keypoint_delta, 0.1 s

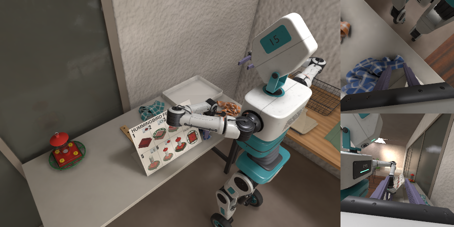R 459 719 1187, -77 0 -64, -64 0 77, 55. L 230 1088 950, 0 100 4, 2 4 -100, 42. Base. Camera 1120, 0 69 72, 100 0 0

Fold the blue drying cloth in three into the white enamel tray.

R500500501 L501512500500500501500500501 B500500500
